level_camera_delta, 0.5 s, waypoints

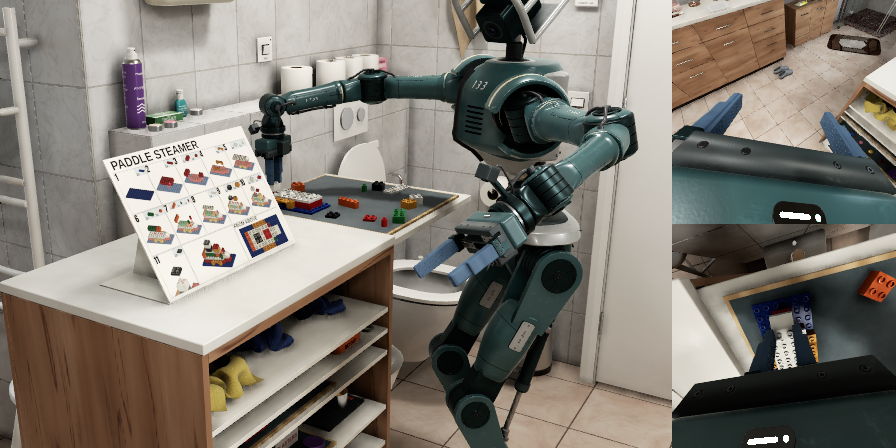R -174 555 2178, 0 100 0, 53 0 85, 24. L 148 408 1065, -79 47 -38, -29 25 92, 110. Base. Camera 1506, 0 30 95, 100 0 0

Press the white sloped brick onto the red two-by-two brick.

R503504498500500500476 L500500500 B500500500
